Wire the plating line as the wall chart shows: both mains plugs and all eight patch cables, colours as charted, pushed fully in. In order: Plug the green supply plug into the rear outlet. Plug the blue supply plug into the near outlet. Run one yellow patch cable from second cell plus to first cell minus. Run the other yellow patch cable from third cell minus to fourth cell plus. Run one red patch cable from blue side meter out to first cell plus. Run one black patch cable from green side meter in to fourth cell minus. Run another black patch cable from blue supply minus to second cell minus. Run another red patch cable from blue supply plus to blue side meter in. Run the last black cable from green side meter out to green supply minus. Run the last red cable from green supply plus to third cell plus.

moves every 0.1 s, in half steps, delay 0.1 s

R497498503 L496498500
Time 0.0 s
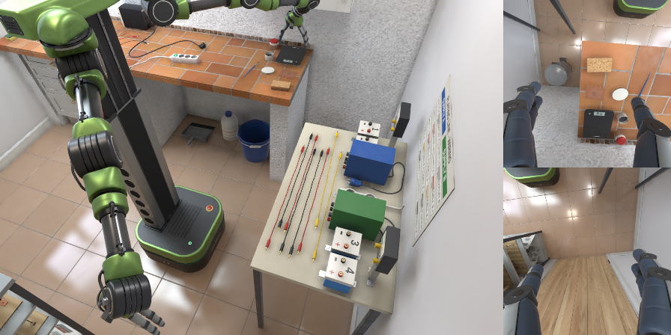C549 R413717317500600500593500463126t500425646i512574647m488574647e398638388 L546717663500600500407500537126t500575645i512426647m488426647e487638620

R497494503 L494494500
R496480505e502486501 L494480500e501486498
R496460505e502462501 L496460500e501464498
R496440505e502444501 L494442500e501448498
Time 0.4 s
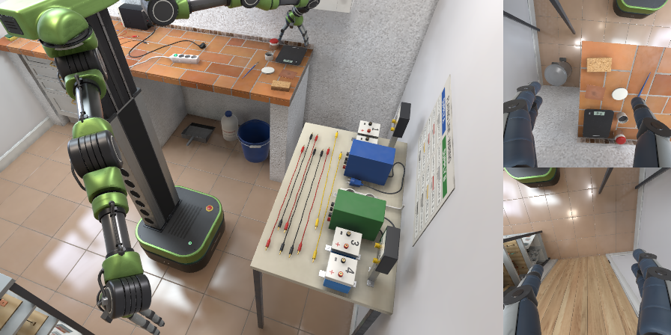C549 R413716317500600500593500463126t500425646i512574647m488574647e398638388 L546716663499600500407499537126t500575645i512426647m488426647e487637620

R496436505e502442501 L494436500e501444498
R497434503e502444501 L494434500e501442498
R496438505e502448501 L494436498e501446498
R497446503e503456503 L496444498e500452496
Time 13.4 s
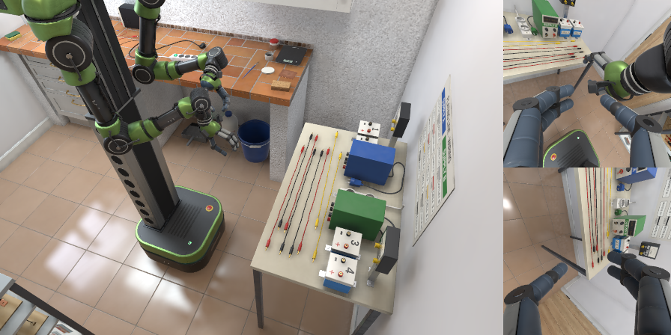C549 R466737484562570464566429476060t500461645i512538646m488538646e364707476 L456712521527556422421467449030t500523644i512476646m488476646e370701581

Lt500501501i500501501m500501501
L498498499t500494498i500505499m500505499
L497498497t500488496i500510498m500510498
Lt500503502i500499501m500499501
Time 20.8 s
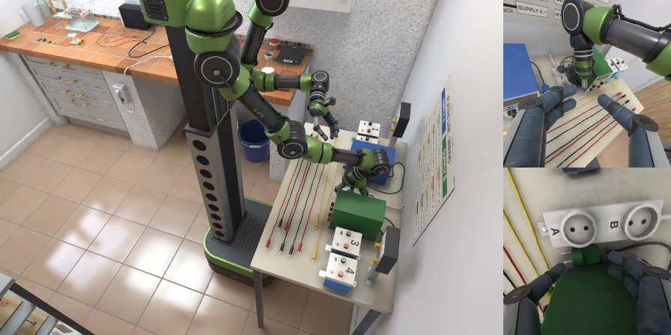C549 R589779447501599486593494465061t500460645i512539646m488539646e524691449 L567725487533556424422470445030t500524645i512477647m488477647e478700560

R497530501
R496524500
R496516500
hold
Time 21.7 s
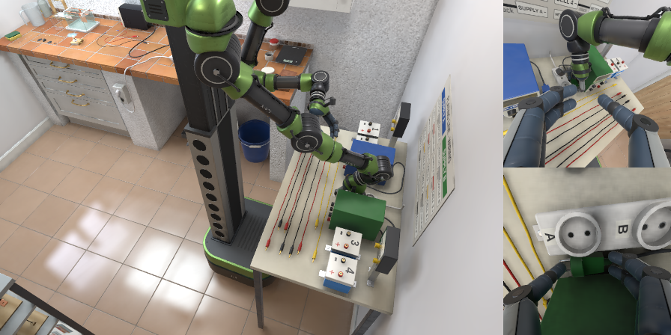C549 R589785447496599489593500464059t500462645i512538646m488538646e535683448 L567725487533556424422470445030t500524645i512477647m488477647e478700560

Rt500505500i500495500m500495500
Rt500505500i500495500m500495500
Rt500505500i500495500m500495500
Rt500505500i500495500m500495500
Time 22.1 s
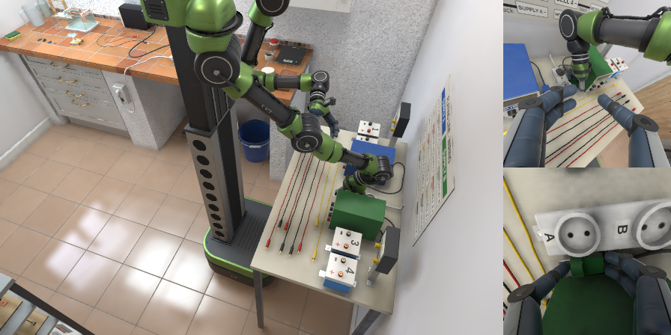C549 R589785447496599489593500464049t500467645i512533647m488533647e535683448 L567725487533556424422470445030t500524645i512477647m488477647e478700560

Rt500504500i500495500m500495500
Rt500500501i500499500m500499500
Rt500508498i500494499m500494499
Rt500516495i500488497m500488497
Rt500523492i500483495m500483495
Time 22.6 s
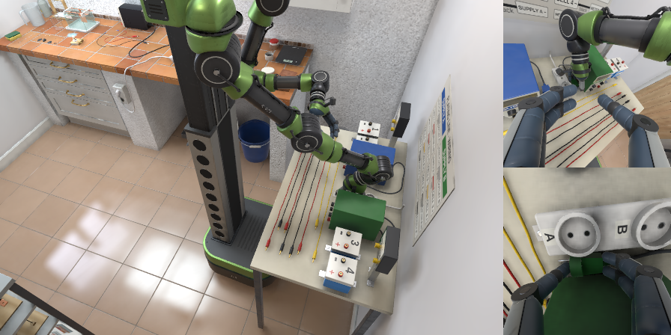C549 R589785447496599489593500464042t500470645i512530647m488529647e535683448 L567725487533556424422470445030t500524645i512477647m488477647e478700560

R498498499t500521493
R502494501498498495500i500482495m500482495
R504484502494498489500
R501468503491500481500
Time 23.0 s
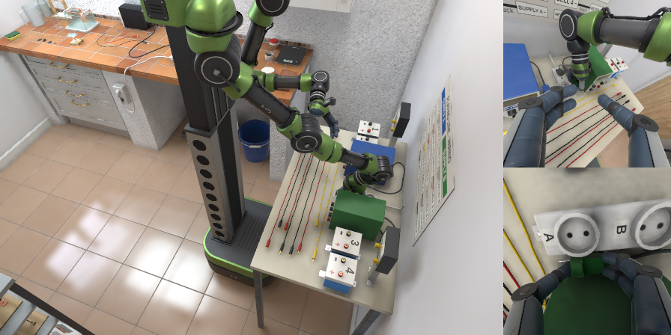C549 R590784447497599488594498465040t500472645i512529646m488529646e535683448 L567725487533556424422470445030t500524645i512477647m488477647e478700560

R497452503486500475500
R495438502485498468500
R496430505487496462500 L496500498
R501428507489490459500 L499502497
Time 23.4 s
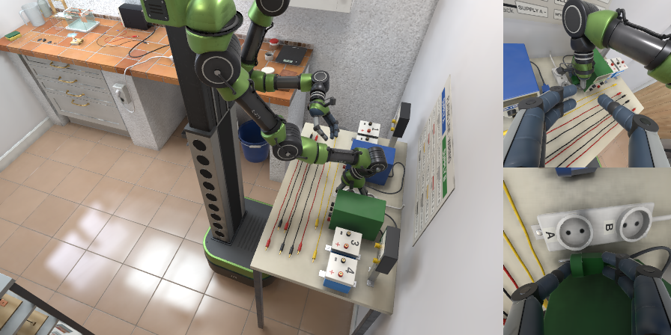C549 R590777447511598482593483466040t500472644i512529646m488529646e520694450 L567725487533556424422470445030t500524645i512477647m488477647e478700560

R507430509494484456500 L500502496
R510434513497480455500 L502504494
R507438514499476454500 L502504494
R499442517501474455500 L500504494
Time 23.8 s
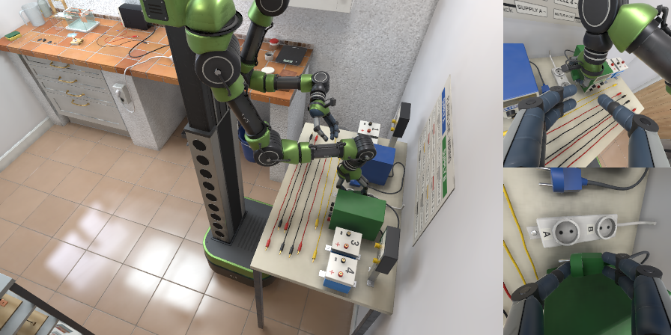C549 R593765449538591481587458475040t500472644i512529646m488529646e501703451 L567725487533556424422470445030t500524645i512477647m488477647e479700560

R489448517503470456500 L500504494499500497500
R477456519504468458500 L501504492
R470464520504466458500 L501504492
R466470520505464461500 L501504492
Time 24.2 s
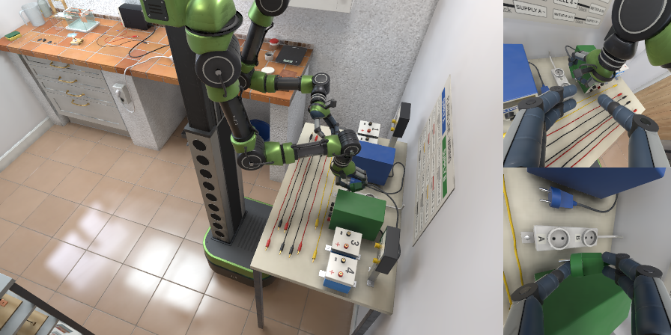C549 R591758452560580492579439488040t500472644i512529646m488529646e485706450 L568726485533555423422471445030t500524645i512477647m488477647e480700560

R461474521505462461500 L501504492
R460474523503462462500 L501504492
R458472524503464462500 L503504493
R460466525501464460500 L500504494
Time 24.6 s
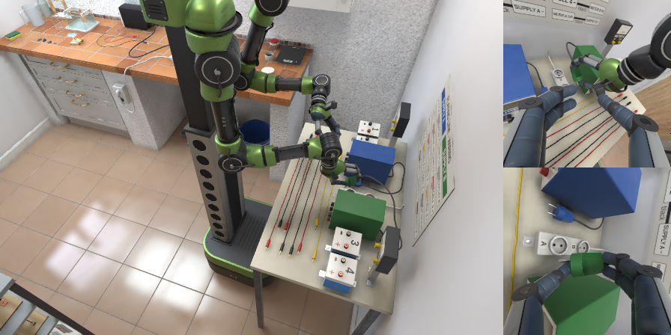C549 R586754455574568506568426500040t500472644i512529646m488529646e473707449 L568727484533555423422471445030t500524645i512477647m488477647e481701561

R460462525501466460500 L500506494
R461460527500466459500 L500506494
R460458529500466459500 L501506492
R458462528501466461500 L503504493
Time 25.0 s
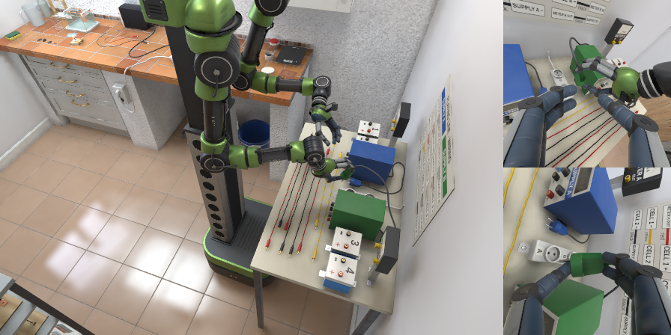C549 R580748459584550521549414510040t500472645i512529646m488529646e458706449 L569728483533555423422471445030t500524645i512477647m488477647e482701561

R456464527501466461500 L504506491
R463472522500472468500 L505508489
R470478516500480474500 L507512483
R481486509 L506512481
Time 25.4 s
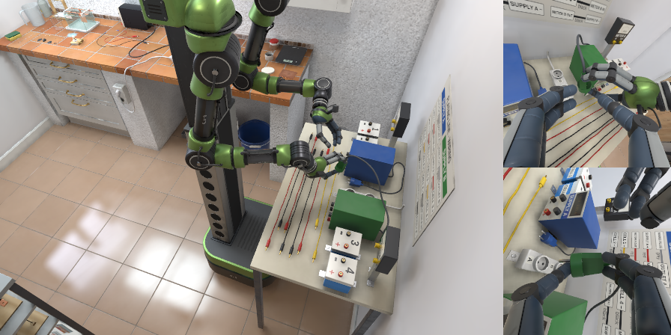C549 R574743464587534536530406516040t500472645i512529646m488529646e446704450 L570729481533555424422471445030t500524645i512477647m488477647e483701561

L508514482
L506512485
L505508489
hold
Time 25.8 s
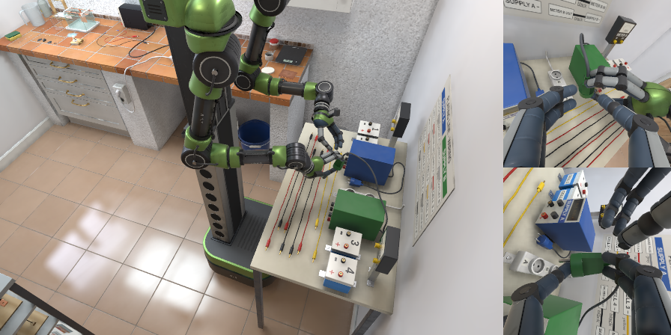C549 R573741465587530539525405517040t500472645i512529646m488529646e443703451 L571731478533555423422471445030t500524645i512477647m488477647e486702562

hold
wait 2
R499498502499498497500
Rt500525491i500478493m500478493 L499500497
Rt500527491i500477493m500477493 L502504494
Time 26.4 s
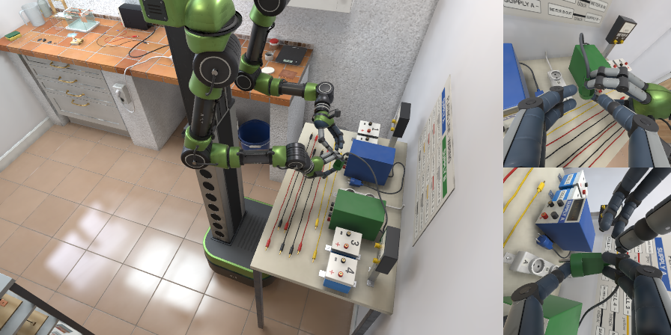C549 R573741465587529539524405517040t500472645i512529646m488529646e443703451 L571732478533555424422471445030t500524645i512477647m488477647e486702562

R497500501500500500500t500527490i500476493 L505508487502500501500
L512514477502502501500
L516520467502504501500
L517524464502504501500
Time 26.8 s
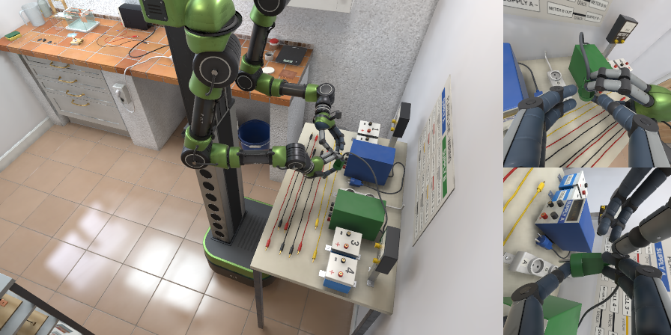C549 R573741465587529539524404517039t500472644i512529646m488529646e442703451 L572733476533556424422471445030t500524645i512477647m488477647e488703562

L517522464502504501500
L513520469
L510516476
L505512483
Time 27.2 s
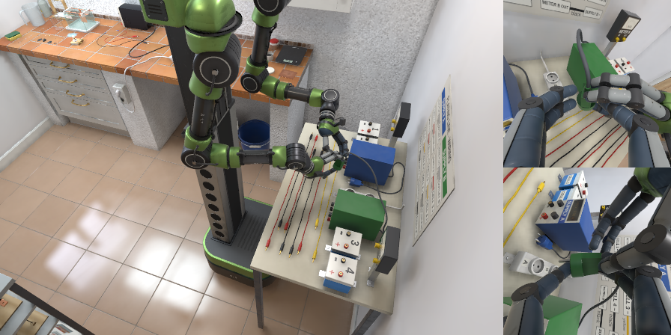C549 R573741465587529539524405517039t500472644i512529646m488529646e442703451 L575737470531557424421471446030t500524645i512477647m488477647e495705561

L502508490t500500501
hold
hold
hold
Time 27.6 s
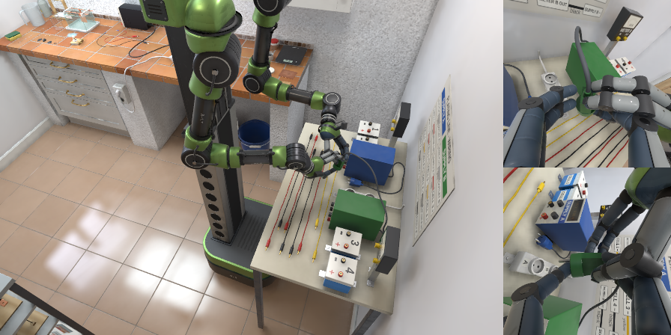C549 R573741465587529539524405517039t500472644i512529646m488529646e443703451 L576738468531557424421471447030t500524646i512477647m488477647e497705560

Lt500494500i500505500m500505500
hold
Lt500494500i500505500m500505500
Lt500494500i500505500m500505500
Lt500494500i500505500m500505500
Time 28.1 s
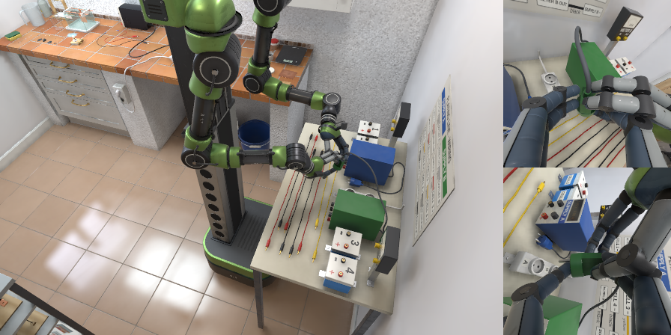C549 R573741465587529539524405517039t500472644i512529646m488529646e443703451 L576738468531557424421471447019t500518646i512482647m488482647e497705560

Lt500493499i500505500m500505500
Lt500493499i500505500m500505500
Lt500495498i500503499m500503499
Lt500485493i500511495m500511495
Lt500476487i500519491m500519491
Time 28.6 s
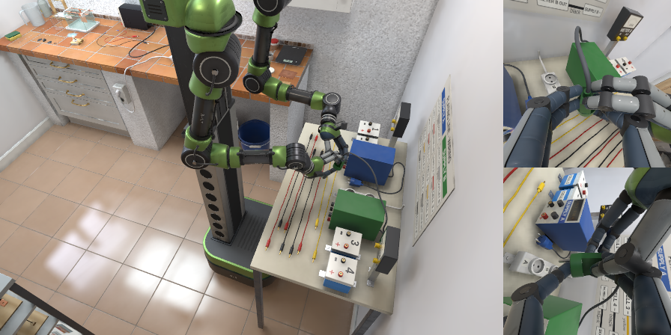C549 R573741465587529539524405517039t500472644i512529646m488529646e443703451 L576738468531557424421471446013t500515646i512485647m488485647e497705560

Rt500517495i500485496m500486496 Lt500473485i500521490m500521490
Rt500503500i500497500m500497500 Lt500480490i500516493m500516493
Rt500499500i500501500m500501500 L499498502t500481491
Rt500498500i500502500m500502500
Rt500497500i500503500m500503500
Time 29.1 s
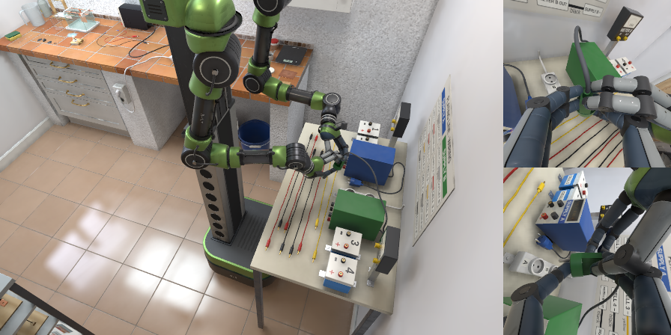C549 R573741465587529539524405517042t500470645i512530647m488530647e443703451 L576738468531557424421471446010t500513645i512486646m488486646e497705560

Rt500496500i500504500m500504500
Rt500494501i500504500m500504500
Rt500494501
Rt500495501i500501500
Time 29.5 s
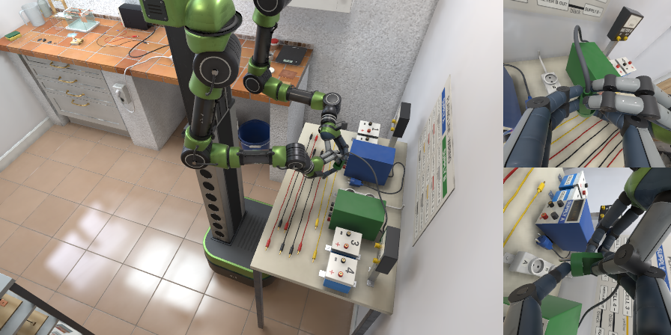C549 R573741465587529539524405517049t500467645i512534647m488533647e442703451 L576738468531557424421471446010t500513645i512486646m488486646e497705560

Rt500496500
R499498497t500491500i500505500m500505500
R493496491
R485490479t500492500
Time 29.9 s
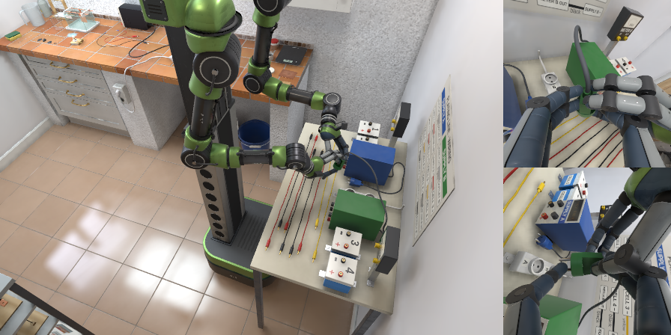C549 R573741465587529539524405517057t500461646i512535647m488535647e442703451 L576738468531557424421471446010t500513645i512486646m488486646e497705560

R475484462
R469478448t500501500 L502502501503496499500
R470474440t500504500m500501500 L508510501505490498500
R474474442500502500500 L519518501510482496500
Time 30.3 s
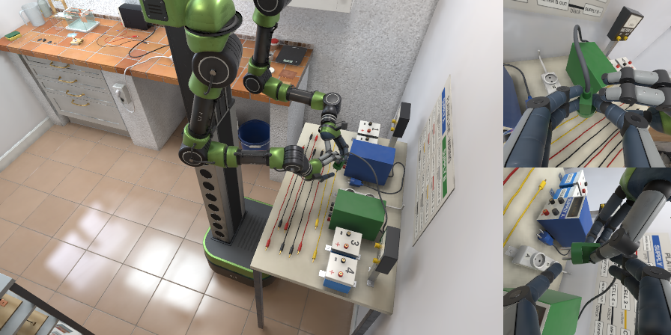C549 R570739460587529539524405517068t500454646i512540647m488539647e440702454 L576738468531557424421471446010t500513645i512486647m488486646e497705560

R485474448t500503500 L533528498516474492500
R491478459 L546534493520466489500
R494484472 L554536483522462488500i500517493m500517493
R492492482 L559534477521458487500t500478488i500519491m500519491
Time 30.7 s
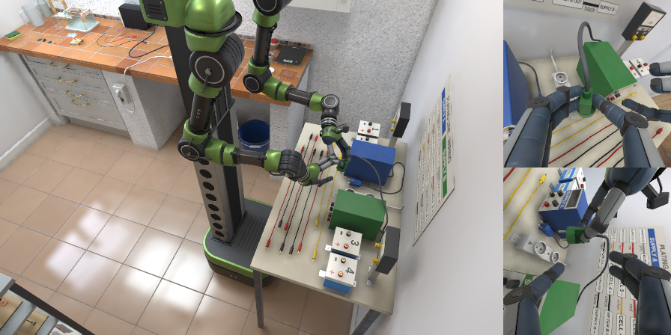C549 R567736451587529539524405517064t500458646i512540647m488540647e441701459 L581743468541561433427478435010t500513645i512486647m488486646e497705561

R491496490 L563530468519458486500t500476487i500521490m500521491
R489500495 L565526462517456485500t500474486i500522490m500522490
R488500497 L564528459517456485500t500475486i500522489
R486500498 L565528458516456483500
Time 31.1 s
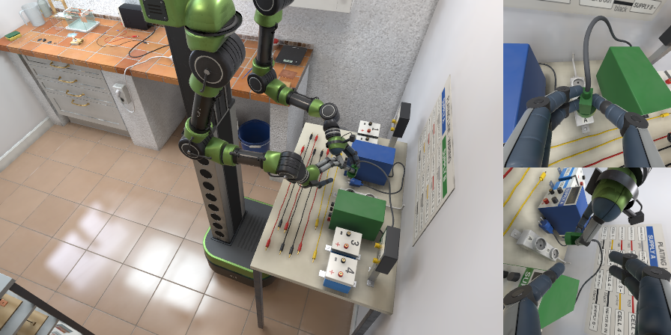C549 R566735449587529539524405517064t500458646i512540647m488540647e441701461 L591749464559565452443491418010t500513645i512486646m488486646e503706560

R486500497 L568534456517456481500
R486500497500498500500 L568538456514458482500
R486502497 L562542454509462482500
R488502497 L552540457506470485500
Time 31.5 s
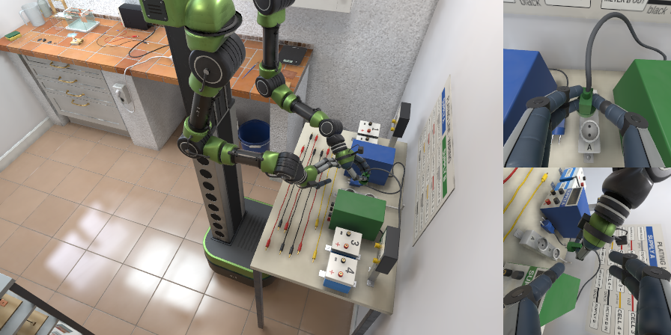C549 R564735448587529539524405517064t500458646i512540647m488540647e440701463 L604755457575562476466505406010t500513645i512486646m488486646e514707551

R491502501 L533534466505480489500
L517524479
L506516492t500476487i500521490m500521490
R497498503 Lt500482492i500517493m500517493
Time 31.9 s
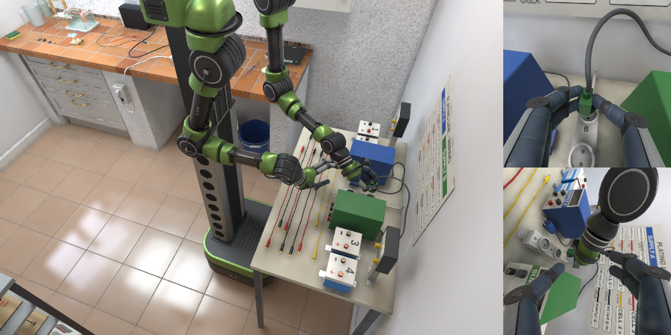C549 R563735447587529540524405517064t500458646i512540647m488540647e439700463 L610761452580558487477509403010t500513645i512486646m488486646e519707544

Lt500483492i500516493m500516493
L499502502
hold
hold
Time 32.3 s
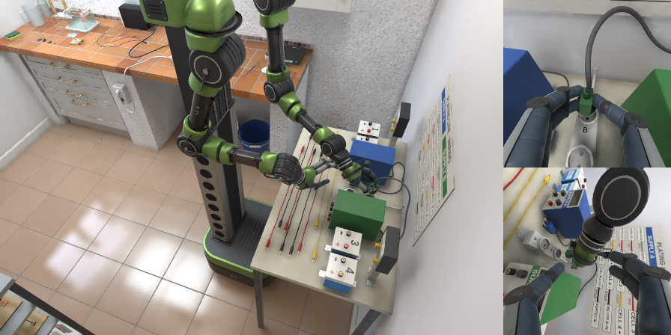C549 R563735448587529539524405517064t500458646i512540647m488540647e439700463 L610761452580558487478509403010t500513645i512486646m488486646e519707544

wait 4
L498496504
R498498504
hold
hold
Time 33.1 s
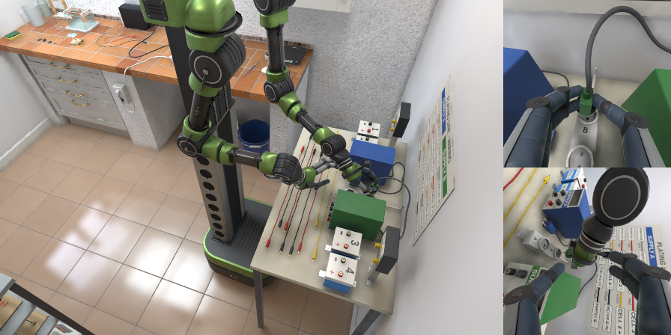C549 R563735448587529539524405517064t500458646i512540647m488540647e439700463 L610762452580558487477509403010t500513645i512486646m488486646e519707544

hold
L497502503498500499500
L497508501496502498500
L497520501494506500500
L499530502492508499500
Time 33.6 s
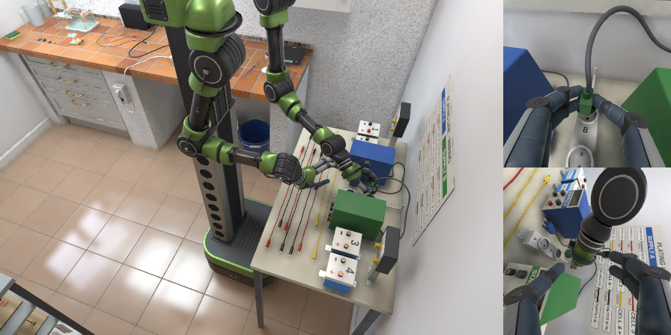C549 R563735448587529539524405517064t500458646i512540647m488540647e439700463 L610762452580558486477508403010t500513645i512486646m488486646e519707544

L499532502492508499500
L499532502494506500500
L499528502
L499524502
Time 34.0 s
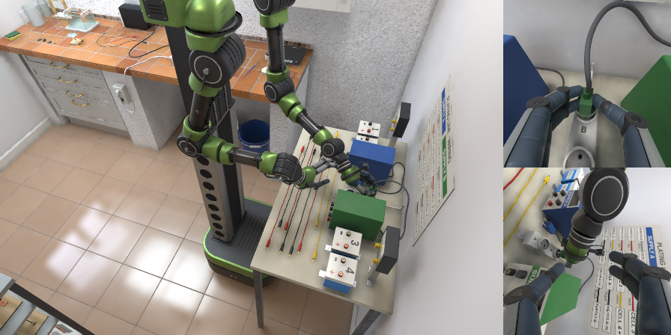C549 R563735448587529539524405517064t500458646i512540647m488540647e439700463 L610768452580557480473505404010t500513645i512486646m488486646e520707544

L499520502
L499516502498500499500
L499516502
L497516501
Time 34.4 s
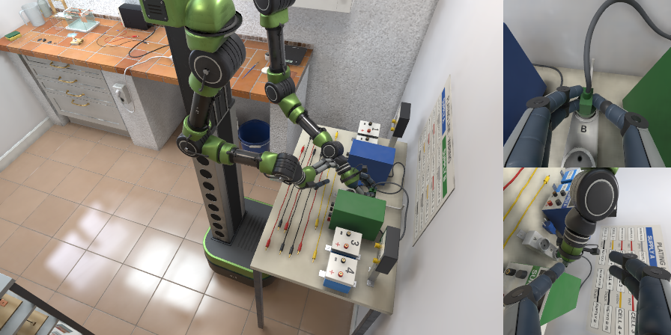C549 R563735448587529539524405517064t500458646i512540647m488540647e439700463 L611771452580557479472504404010t500513645i512486646m488486646e521707543

L499518502
L497520501
L497524503t500480491i500518492m500518492
L498528504t500478489i500520490m500520491
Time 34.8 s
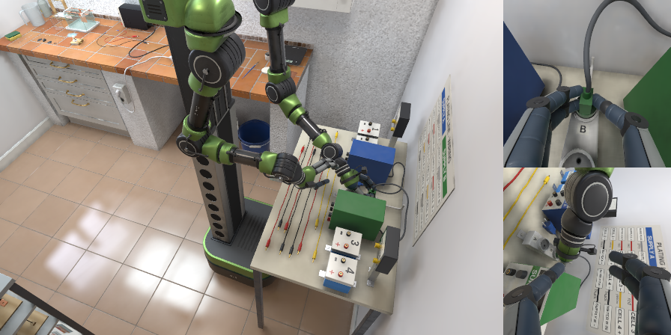C549 R562735448587529539524405517064t500458646i512540647m488540647e439700463 L611773452580556479473504404010t500513645i512486646m488486646e521706542

L499526502t500475487i500522489m500522489
L497530503
L496530505t500474485i500521491m500521491
L496530505
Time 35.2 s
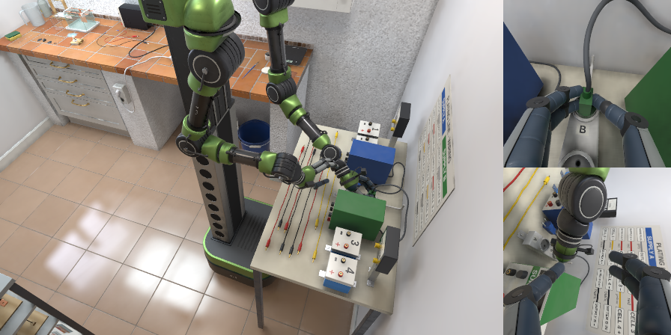C549 R562735448587529539524404517064t500458646i512540647m488540647e439700463 L611775452581555479473504404010t500513645i512486646m488486646e522706541

hold
hold
hold
hold
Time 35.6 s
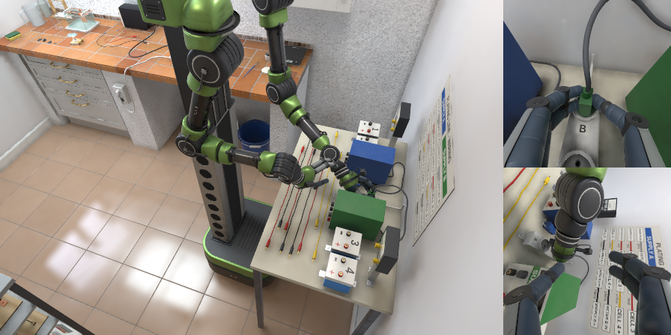C549 R562735448587529539524404517064t500458646i512540647m488540647e439700463 L611776451581555479473504404009t500512644i512486646m488486645e523706540

L497516503
L498510506
L498504506
L498498506t500480490i500516493m500516494
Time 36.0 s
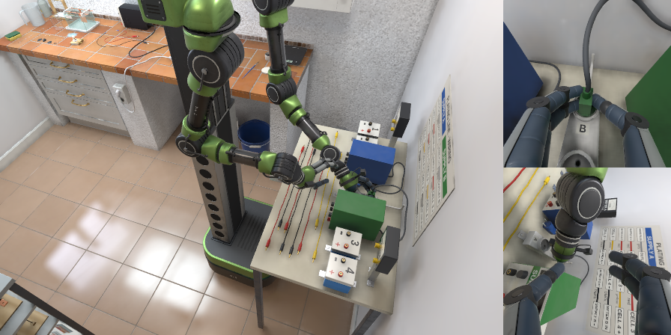C549 R562735448587529539524404517064t500458646i512540647m488540647e439700463 L611776452581555479472504404009t500513644i512486646m488486646e522706540

Lt500493497i500506498m500506498
L497498503t500501500i500499500m500499500
L497498503t500502500i500498500m500498500
Lt500502500i500496500m500497500
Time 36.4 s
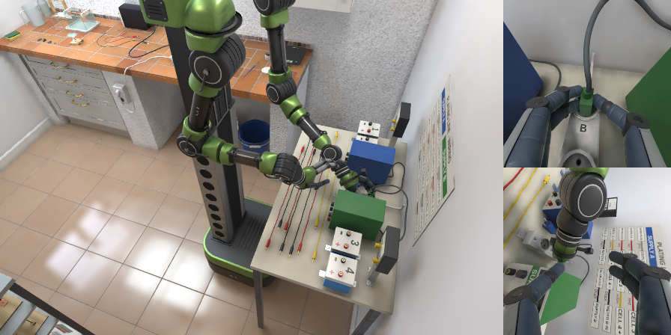C549 R563735448587529539524405517064t500458646i512540647m488540647e439700463 L611776452580556479473504404013t500515645i512485646m488485646e522706541

Lt500503500i500496500m500496500
Lt500505500i500495500m500496500
R497500501 Lt500506500
Lt500504500
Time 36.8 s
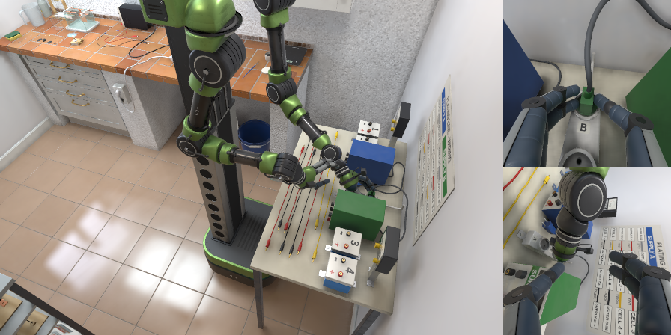C549 R563735448587529539524405517064t500458646i512540647m488540647e439700463 L611776452580557479473504404021t500519645i512481646m488481646e522706541

hold
Lt500502501i500498501m500497501
L490492503t500502501i500498501
Rt500504500i500496500m500496500 L482486506t500505500i500495500m500494500
R497498503504502502500t500512500i500488500m500488500 L471478512500502500500t500513500i500487500m500487500
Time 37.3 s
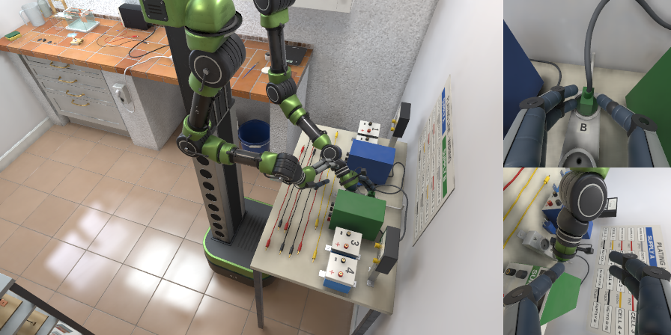C549 R563735448587529539524405517064t500458646i512540647m488540647e439700463 L610775452580557479473504404028t500523645i512478647m488478647e522706541

R497496503509504504500t500512500 L465472518500504500500t500516500i500484500m500484500
R495494507518510509500t500512500i500488500m500488500 L467470521501510498500
R495494507527514513500t500504499i500497499m500497499 L476474522500516496500m500492500
R494494508534518518500t500513497i500490498m500490498 L489476521498520495500
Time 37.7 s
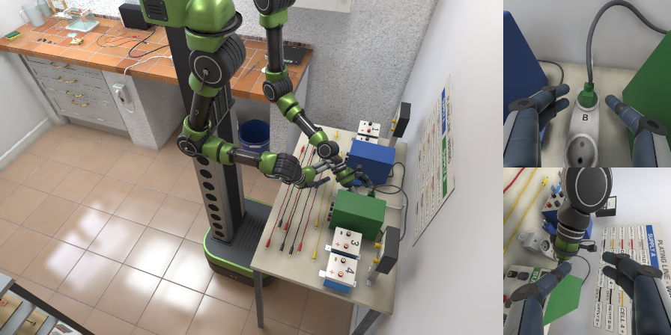C549 R562735448587529538527404511039t500471646i512527647m488527647e439700463 L605771454579556477470504405058t500538645i512463647m488463647e516707548

R492492508539520520500t500503500i500498500m500498500 L498478516498524495500
R492492510540522523500t500512497i500491498m500491498 L505482509496526494500
R492492510540522523500t500498501i500500501m500500501 L513484501496528494500
R492492510540522523500t500505499i500496499m500496499 L519486497497530497500
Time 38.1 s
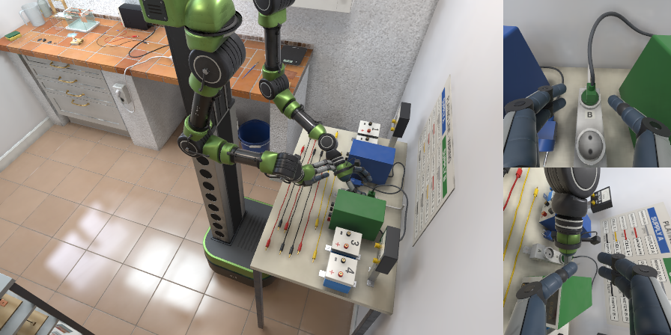C549 R561734449588531535537407491028t500478645i512523646m488523646e440701463 L605768456578554468459504409061t500540645i512462647m488461647e514707550

R492492510540522523500t500495502i500502501m500502501 L523488490497534497500
R492490508540522523500 L524490488501536498500
R492490508540522523500 L526492485502540501500
R492490508540520523500 L523494486507542503500
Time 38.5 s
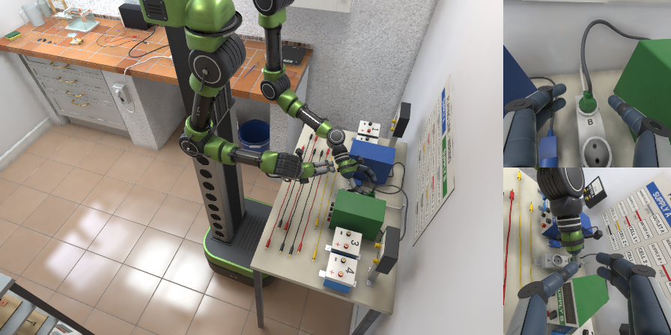C549 R560733450588536531546419463027t500477645i512522646m488522646e442701463 L608766454571553452442504419061t500540645i512462647m488461647e518707548

R492490508540520523500 L520496489511544505500
R492490508541520521500 L513498495517544505500
R492490508539520520500 L504498500523542507500
R491490507537520520500 L500498504527540507500
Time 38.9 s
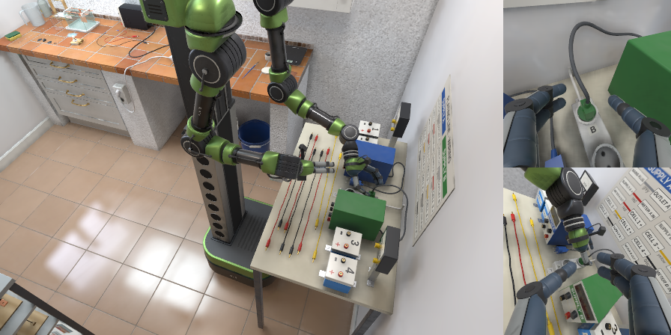C549 R560731451587540530550434444029t500476646i512522646m488522646e443702464 L611766452558556441426507433061t500540645i512462647m488461647e524706544

R491488505535518521500 L494500510532538507500
R491488505535516521500 L489500515537536504500
R493490506534516518500 L485502520540534503500
R493490506534516518500 L485500522541532500500
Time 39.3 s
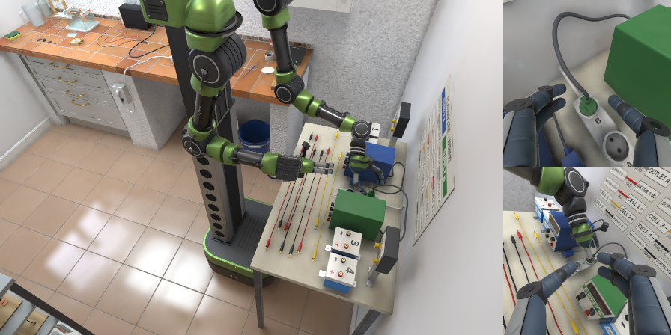C549 R558730452585544529549452427029t500476646i512522646m488522646e444702464 L610767453544567440413513452061t500540645i512462647m488461647e531705540

R492490503532516517500 L483502525543530500500
R492490503532516517500 L484502528544528499500
R492490503532514517500 L483504530545528497500
R492492503529514518500 L484506534545526495500
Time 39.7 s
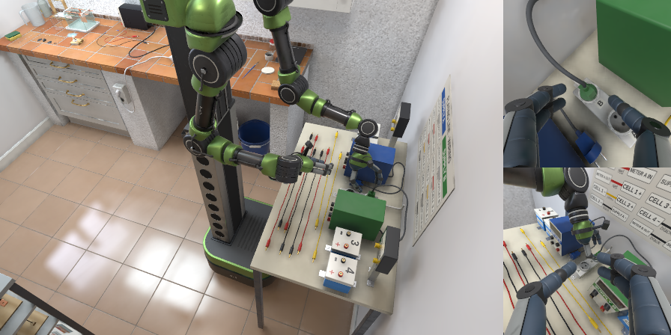C549 R557728453583548530546474415029t500476646i512522646m488522646e445702465 L607767458533581452406523474061t500540645i512462647m488461647e535704537

R492490503529514518500 L484508534545526495500
R492490503529516518500 L486510535545526495500
R492490503530516517500 L487512536544526494500
R493492501532516517500 L489514537544528494500
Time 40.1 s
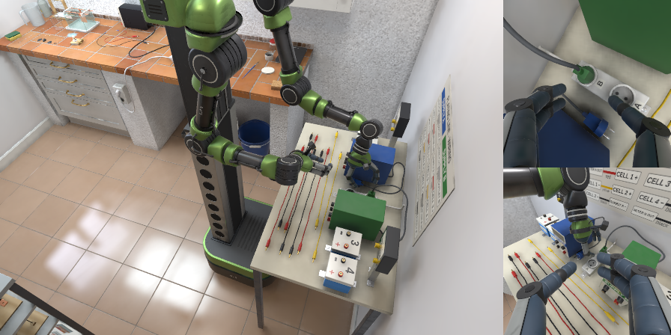C549 R556727453580552531540493409029t500476646i512522646m488522646e446702465 L605769463530590469405530494061t500540645i512462647m488461647e537703533

R493492501532514517500 L488516539545528497500
R493490501532514517500 L488516540544528499500
R493490501530514517500 L490516541545526501500
R493490501528514516500 L490516539542526502500
